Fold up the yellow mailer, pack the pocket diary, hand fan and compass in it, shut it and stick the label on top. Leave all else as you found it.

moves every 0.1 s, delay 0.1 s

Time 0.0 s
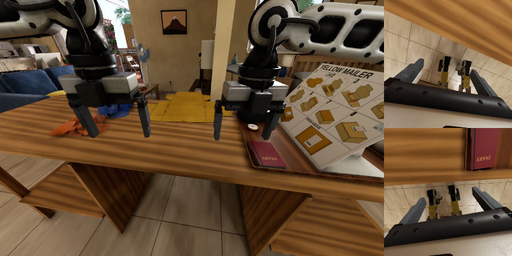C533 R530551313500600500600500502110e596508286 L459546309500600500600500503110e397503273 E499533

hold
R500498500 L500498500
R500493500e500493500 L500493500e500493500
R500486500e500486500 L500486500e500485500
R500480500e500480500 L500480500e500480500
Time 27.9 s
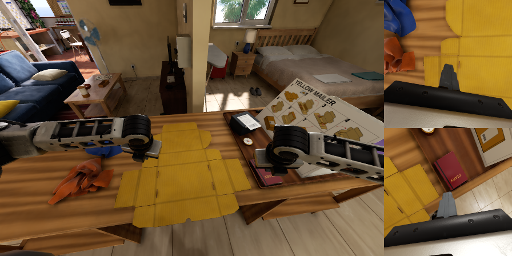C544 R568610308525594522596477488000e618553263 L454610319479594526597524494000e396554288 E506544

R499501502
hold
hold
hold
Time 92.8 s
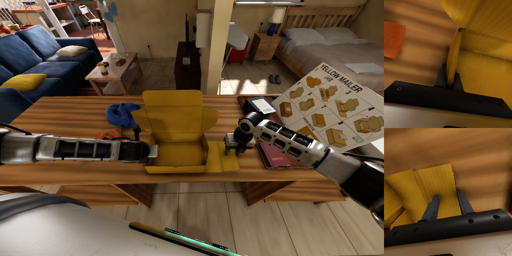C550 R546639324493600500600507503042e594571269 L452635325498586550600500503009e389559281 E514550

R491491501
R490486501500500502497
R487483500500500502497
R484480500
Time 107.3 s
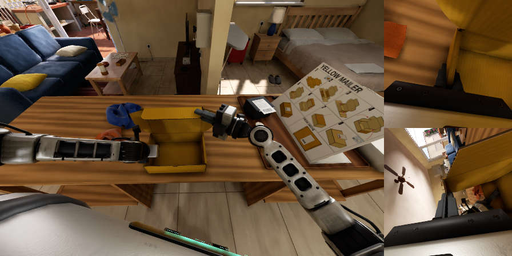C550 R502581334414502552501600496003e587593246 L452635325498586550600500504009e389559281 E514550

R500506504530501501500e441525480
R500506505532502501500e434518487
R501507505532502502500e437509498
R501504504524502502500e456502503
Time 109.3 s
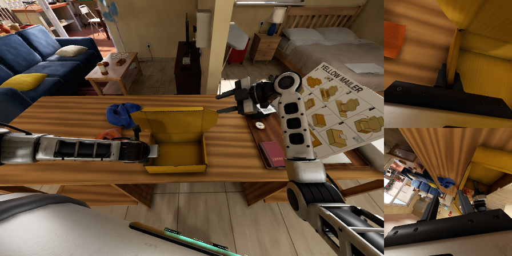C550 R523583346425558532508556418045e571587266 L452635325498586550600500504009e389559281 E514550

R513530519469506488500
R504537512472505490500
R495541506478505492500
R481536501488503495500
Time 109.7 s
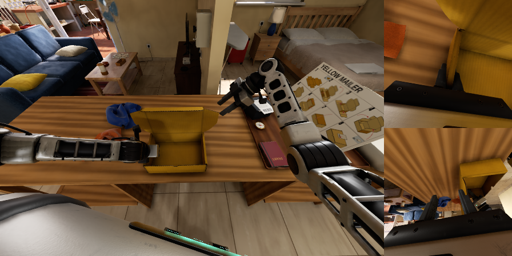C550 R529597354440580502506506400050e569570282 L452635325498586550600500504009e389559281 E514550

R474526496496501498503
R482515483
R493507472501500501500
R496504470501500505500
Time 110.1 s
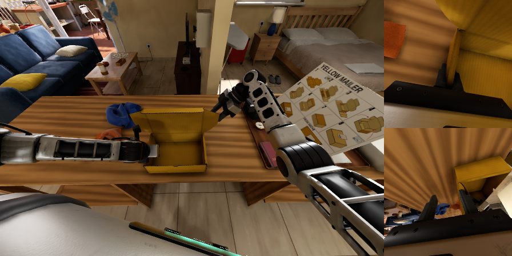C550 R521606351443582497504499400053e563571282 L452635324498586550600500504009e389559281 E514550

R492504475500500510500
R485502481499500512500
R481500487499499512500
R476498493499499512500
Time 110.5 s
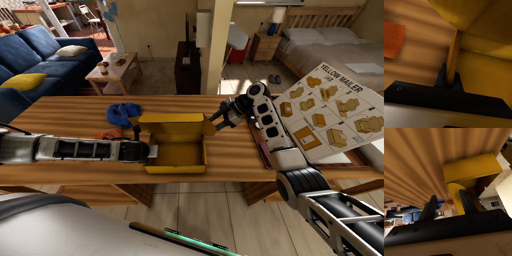C550 R518607340434575498503500400052e565583272 L452635324499586550600500503009e389559281 E514550

R474497497499500513500
R473496503500500512500
R474497507500500510492
R476499509500500508500
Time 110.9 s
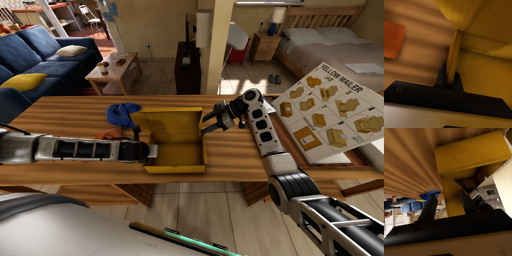C550 R507606338421561497504500400053e560586270 L452635325499586550600499503009e389559281 E514550

R482502508500500506460
R489502505500500503460
R496501503500501501483
hold
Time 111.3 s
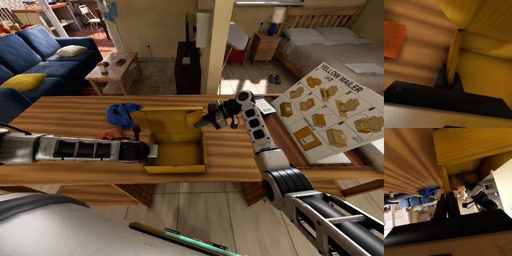C550 R502606341417556496505500400007e556584272 L452635325498586550600500504009e389559281 E514550

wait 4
L500503499499500500521
L500496497
L501477488
L501457479e490481496
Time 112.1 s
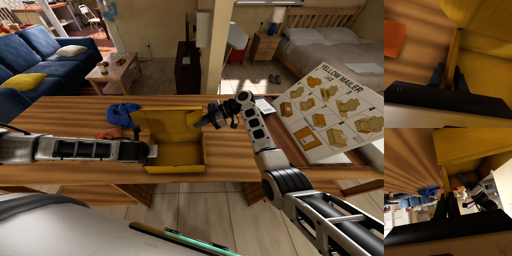C550 R501606340417556496505500400007e556584272 L452635323498587549600500504030e389559281 E514550

L501453478e490479496
L497458484499497499504
L482469493491485492500
L468478499483473483504
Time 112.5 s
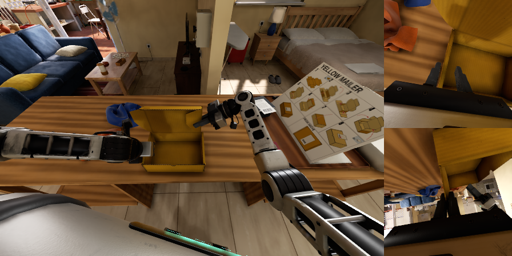C550 R501606341417556497504500400007e556584271 L452617315498587549600499505034e384551278 E514550

L463482506479467478500
L464482511479466478504
L468482518479465478500
L474483524479465477504
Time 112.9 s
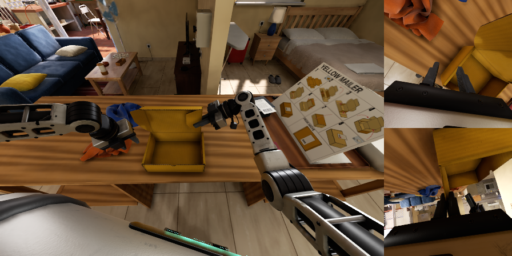C550 R501606341417556497504500400007e556584271 L440609316506596528588481544042e376533265 E514550

L483486533479466477500
L491490539478466477504
L499494542478466477500
L504497544480467479500
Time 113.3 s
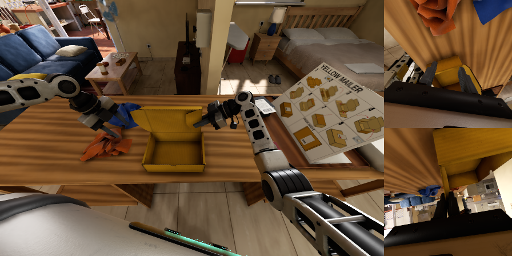C550 R501606341417556497504500400007e556584271 L429602330534594505539481590050e376533266 E514550

L512501543484474484500
L519505539490483489500e519519532
L527513523495492494500
L529518505499497499503
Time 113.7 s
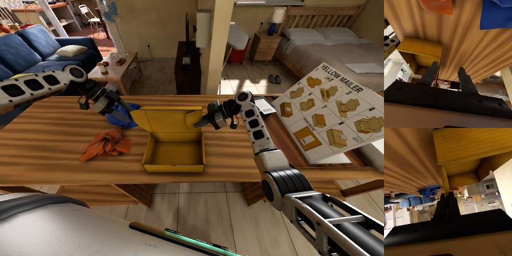C550 R501606341417556497504500400007e556584271 L432601347555583501501498600050e383542280 E514550

L522517485
L511511474501500500500
L509505472501500495500
L511504475501500491500
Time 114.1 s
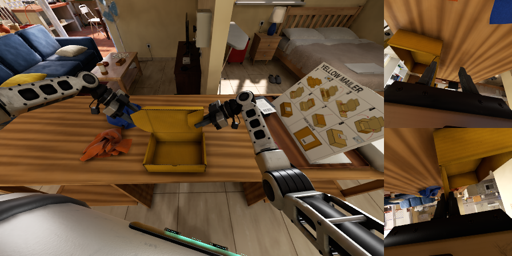C550 R503607341417556496504499400007e556584271 L440606347558582502496501600053e383544280 E514550

L513501480501500489500
L518500482500500489500
L522500486500500489500
L525500491500500488500
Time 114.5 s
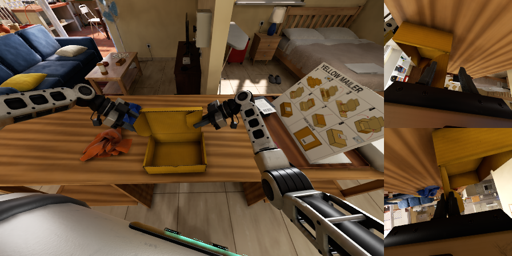C550 R501607340417556495506500400007e556584272 L447607337569572503496500600052e380542274 E514550

L525501497500501489500
L524500503500501490491
L521500508501500493500
L518500510500499495460
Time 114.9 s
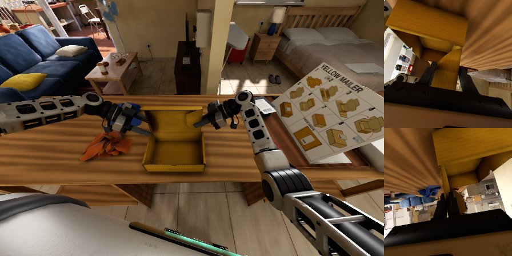C550 R502606341417556497504500400007e556584271 L457607336580560503497500600044e381546276 E514550

L510500508500499497460
L505500502500500499491
L502499499500500499495
hold
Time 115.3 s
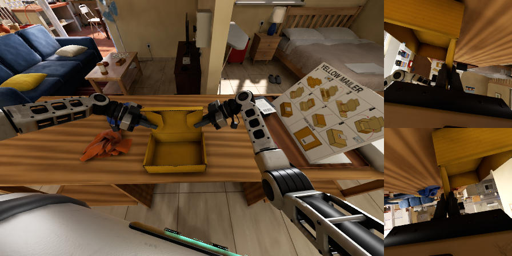C550 R502606340417556496505500400007e556584271 L461607339583556503496500600008e384549278 E514550

R498500501500501500500 L501500499500500500500
hold
L501500500500500500500
hold
hold
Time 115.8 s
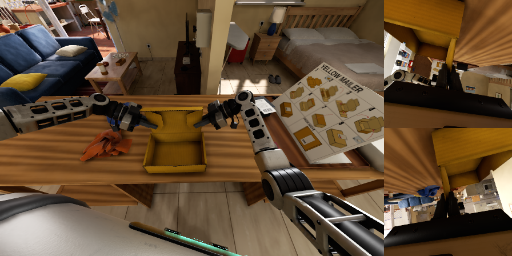C550 R502606340417556495505500400007e556584272 L462607338583556503496500600007e384549278 E514550

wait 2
R499500501500501500521 L501500499500500500521
R500499501 L500499499
R503497501 L496498500
R514491500 L485491500
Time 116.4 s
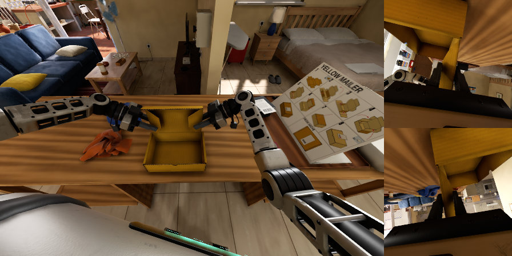C550 R502606340417556496505500400028e556584272 L462606338583556503497500600028e384549278 E514550

R525484500500501500512 L474484500500499500511
R534477499 L466477498
R539474498 L462474496
R539474498 L461474496
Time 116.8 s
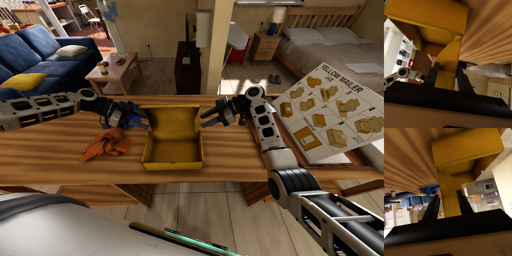C550 R511600341417556497504500400041e561584272 L452600338583556504496500600039e380544274 E514550

R536476499 L464476498
R522485500 L478485499
hold
R500500501 L500500501
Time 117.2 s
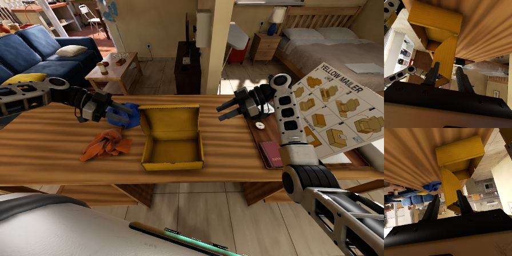C550 R525590340417556497504500400041e568581273 L439591336583556504496500600039e377536268 E514550

hold
R503499500502498499510e506497501
R519492501511488491500e525482508
R537488502520478482513e542465514
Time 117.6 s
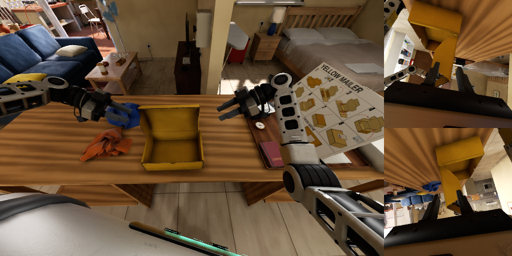C550 R526590340417556496505501400048e569580274 L438590337583556504496500600039e377536268 E514550

R551499503523473478500e545461510
R557516503524472478510e535472502
R559525502524472478500e528486493
R557527498524472478510
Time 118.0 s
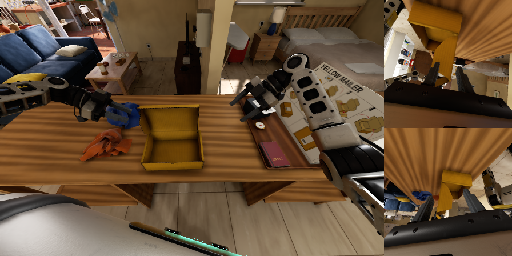C550 R545590342440579492544525414070e586566277 L438590337583556503496500600039e377536268 E514550

R556527491525471478500
R553527485525471478511
R550526478524472478500
R546526474524472478510
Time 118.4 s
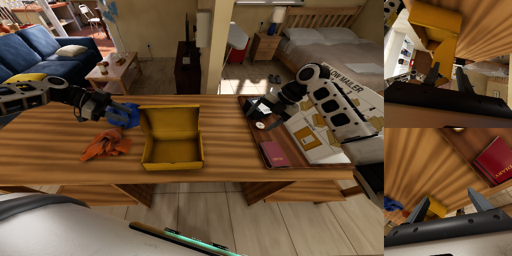C550 R570602339469595506583530453091e600568267 L438590337583556503496500600039e377536268 E514550

R542527472525472478500
R537530473523473479503
R529538477517480485500
R520542484510488491500
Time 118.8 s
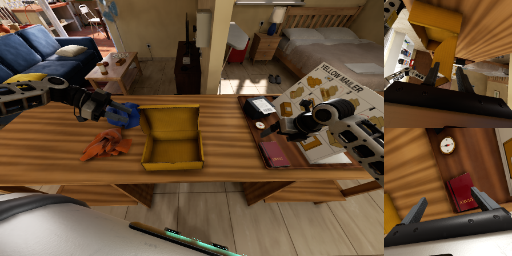C550 R588614328492594534600508499104e615570241 L438590337583555503496500600039e377536268 E514550

R510529491505495496500
hold
R500500500500500500500
hold
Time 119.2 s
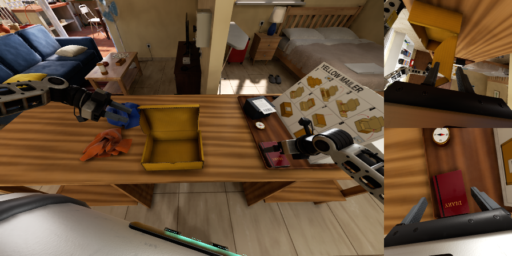C550 R594626323496590542599500511104e617571231 L438590337583556503496500600039e377536268 E514550

hold
R502510502500500500488
R504519503500499500500
R503520502
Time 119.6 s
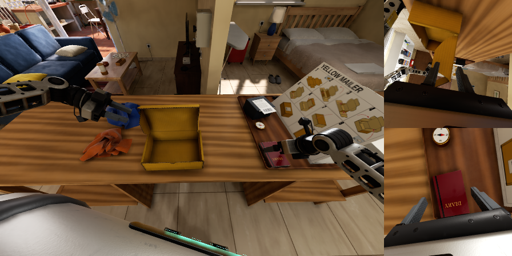C550 R594627324496591542599500511104e617572232 L438590337583556503496500600039e377536268 E514550

R501514500
R500509499
R500506500
R502503501
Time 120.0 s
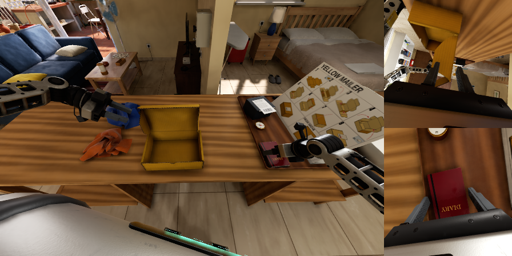C550 R595634324495591542599500512092e615574232 L438590337583556503496500600039e377536268 E514550

R503501500
R504500500
R504500500
R502503501
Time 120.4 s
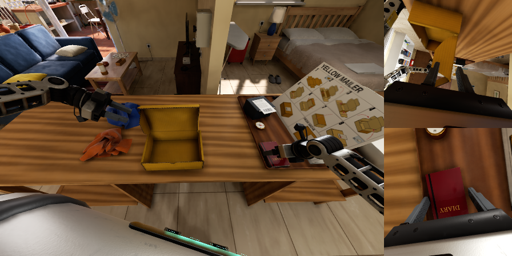C550 R596634324495591542599500512092e615574232 L438590337583556503496500600039e377536268 E514550

R500505500
R499505500
hold
hold
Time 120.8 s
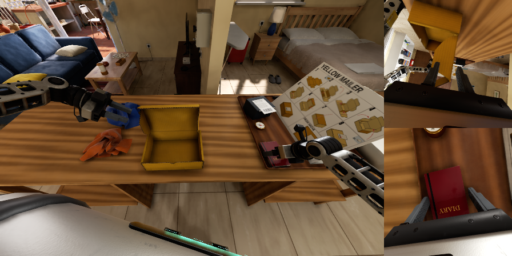C550 R596636324495591542599500512092e615575232 L438590337583556503496500600039e377536268 E514550

R500499500500499500460
R500499500500500500460
R501500500500500500460
R500500500500500500490
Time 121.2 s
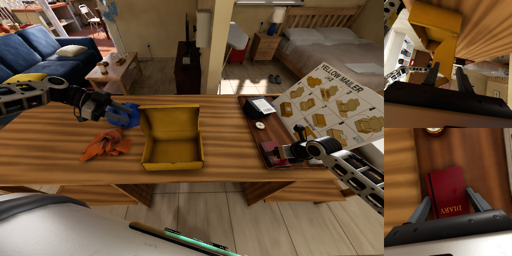C550 R596636324495591542599500512085e615574232 L438590337583556503496500600039e377536268 E514550

R500500500500500500490
R500500500500500500490
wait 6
R500499499
hold
hold
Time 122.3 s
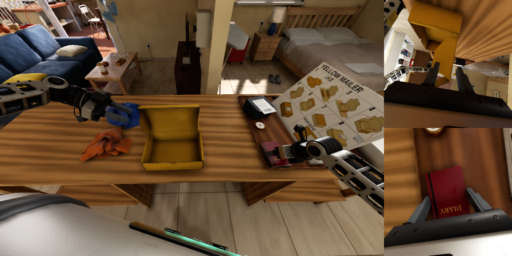C550 R596636324495591542599500512085e615574232 L438590337583556503496500600039e377536268 E514550

hold
R500494500
R500487500
R500477500
R498468499
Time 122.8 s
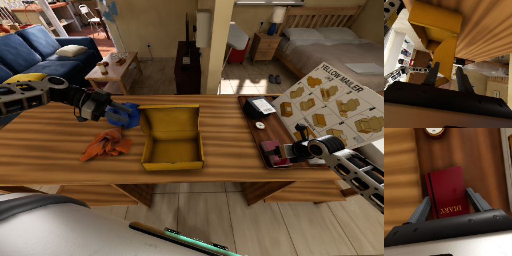C550 R596634324495591542599500512085e616573231 L438590337583556503496500600039e377536268 E514550

R483462494e508487499
R465463488500501500500e505491501
R450473482
R443484480
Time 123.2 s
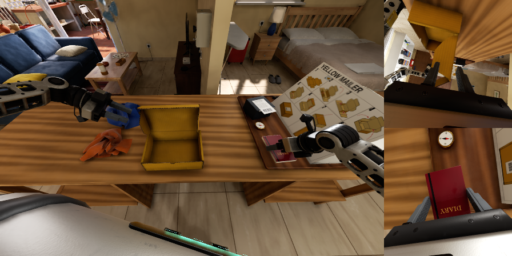C550 R589619321496591542599499512085e619569231 L438590337583556503496500600039e377536268 E514550

R439492479500501501500
R438495480
R437496483499501500500
R437496487499501500500
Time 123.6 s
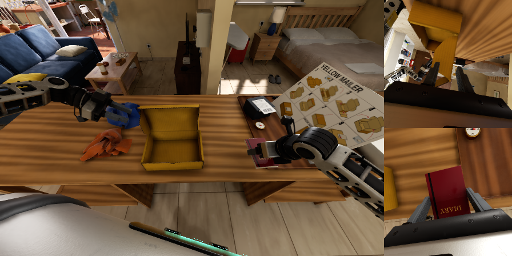C550 R564614312496590543600500510085e613576235 L438590337583556503496500600039e377536268 E514550

R436496491500501500500
R435496495
R435496499500501501500
R436497503
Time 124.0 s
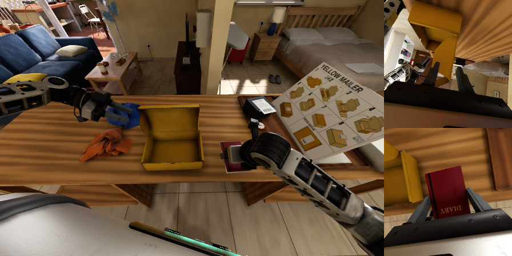C550 R536612307497591542600499508085e595587248 L438590337583556503496500600039e377536268 E514550

R436496507500501500500e444506533
R436497511e443500531
R437498516e443495526
R440501522500501501500e446491522
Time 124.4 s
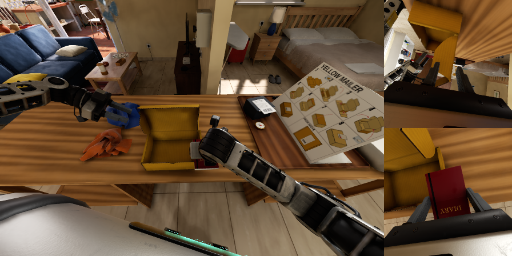C550 R508611310498591542600499506085e570591262 L438590337583556503496500600039e377536268 E514550

R449508532
R461513538
R479510527
hold
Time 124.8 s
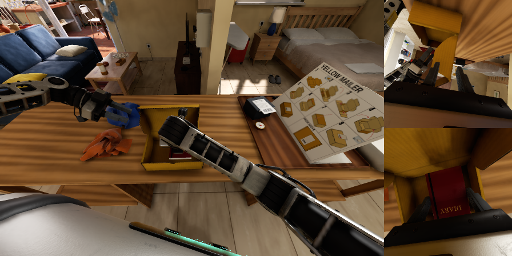C550 R486614322499591542600499505085e549585270 L438590337583556503496500600039e377536268 E514550

R500500502
hold
hold
R500521499
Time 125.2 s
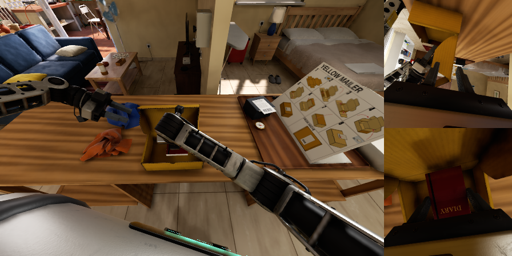C550 R484615325497591542600500505085e548585270 L438590337583556503496500600039e377536268 E514550

R501540498
R501544498
R500536499
R500526499
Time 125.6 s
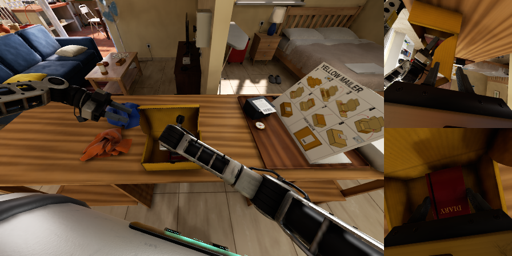C550 R484628324498591542600500505085e548588267 L438590337583556503496500600039e377536268 E514550

R500516499
R500508500
R500504500500500500513
R500502500
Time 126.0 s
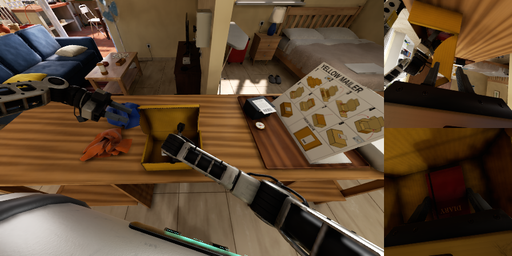C550 R484636324497591542600500506085e548590265 L438590337583556503496500600039e377536268 E514550

hold
hold
hold
hold
R500491500e502496505 L507497482
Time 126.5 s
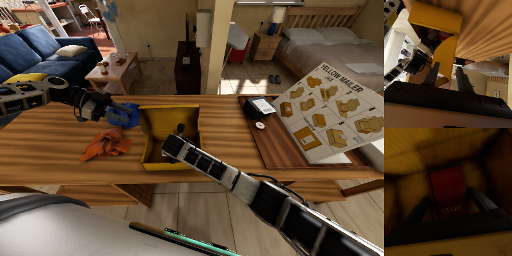C550 R484636324497591542600500506098e548590264 L438590337583556503496500600039e377536268 E514550

R500477500 L514494463
R501455500 L516492455
R502440497500500500494 L516492456
R513442487 L516493457e497477475
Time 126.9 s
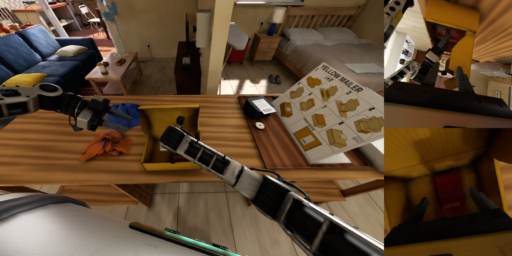C550 R484626324497591542600500506098e549588267 L443588324583556504496500600039e375528261 E514550

R527454474500500499494 L515493460
R543470471 L510495475
R553483474500500500495e545507488
R560493478e553506482 L500500500
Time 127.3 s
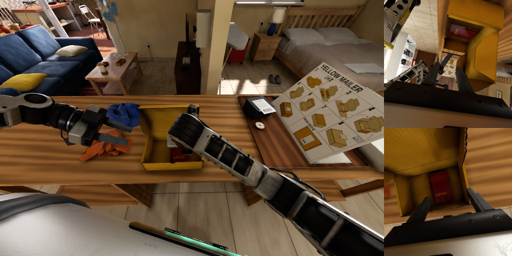C550 R498605314497590543600500506081e557588268 L449586309583556504496500600039e374519252 E514550

R562497480499500499495
R563499481
R563499482499501500494
R563499482
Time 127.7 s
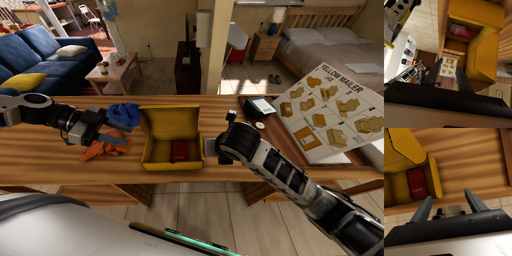C550 R521603307497590542600500506076e580590259 L449586309583556504496500600039e374519251 E514550

R563500482500500499495
R563500482e556476452
R563499482500500499495
R562499482
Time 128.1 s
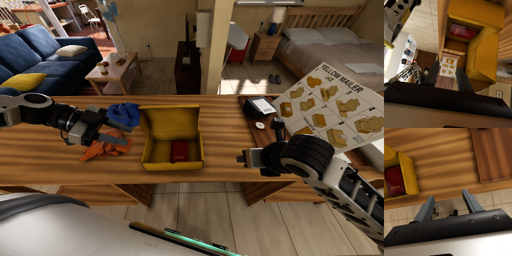C550 R552603299498590543600500506060e604584240 L449586309583555503496500600039e374519251 E514550

R561500482500500500494
R557500483
R553500484
R547499486499501500495
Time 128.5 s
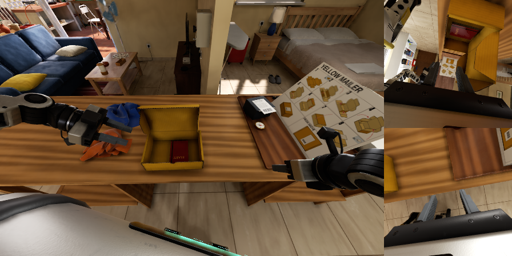C550 R575603293497590543600500506054e624562216 L449586309583555503496500600039e374519252 E514550

R541499487
R538499489500500500500
R540499487500499500495e493421498
R549500483e486432498
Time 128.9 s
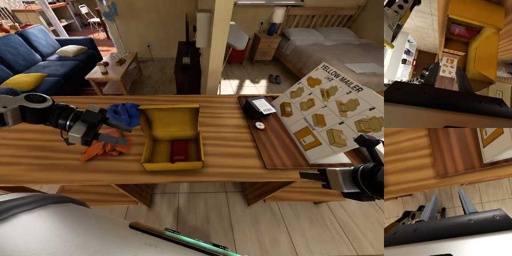C550 R595603286497591542600500506044e629525207 L449586309583556503496500600039e374519251 E514550

R556500480501500500494e482442501
R554499481e484457504
R550498483501501499497e491483492 L500500500
R551499481500501499500e497507475
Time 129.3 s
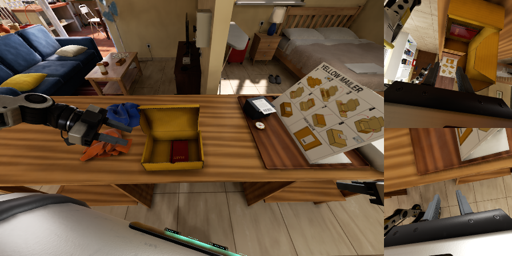C550 R618603279498591542600500506035e623500207 L449586309583556503496500600039e374519251 E514550

R553501478
R554502475
R555502472
R542502477500499500500
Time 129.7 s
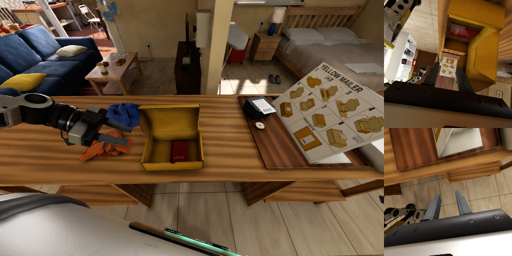C550 R642603269498591542600500505035e622506196 L449586309583556503496500600039e374519252 E514550

R520501489
hold
hold
hold
